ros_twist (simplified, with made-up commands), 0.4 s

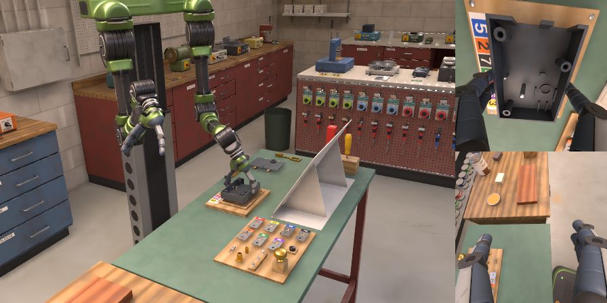R 479 -402 1243, 29 -59 -75, -93 -35 -9, 126, tips 0 -75 146, 12 74 147, -12 74 147. L 477 65 920, 0 0 -100, 97 25 0, 104, tips 0 60 146, 12 -60 147, -12 -61 147. Base. Camera 1608 -1114 1760, -66 65 -38, 71 71 -3

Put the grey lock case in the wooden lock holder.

right_twist: {linear: {x: 0.000, y: 0.000, z: 0.000}, angular: {x: 0.00, y: 0.00, z: 0.00}}
right_gripper: {position: 0.126}
right_thumb: {thumb_x: 0.000, thumb_y: 0.000, thumb_z: 0.000}
right_index: {index_x: 0.000, index_y: 0.000, index_z: 0.000}
right_middle: {middle_x: 0.000, middle_y: 0.000, middle_z: 0.000}
left_twist: {linear: {x: 0.020, y: -0.007, z: 0.001}, angular: {x: 0.00, y: 0.00, z: 0.02}}
left_gripper: {position: 0.089}
left_thumb: {thumb_x: 0.000, thumb_y: 0.000, thumb_z: 0.000}
left_index: {index_x: 0.000, index_y: 0.000, index_z: 0.000}
left_middle: {middle_x: 0.000, middle_y: 0.000, middle_z: 0.000}
cmd_vel: {linear: {x: 0.000, y: 0.000}, angular: {z: 0.000}}
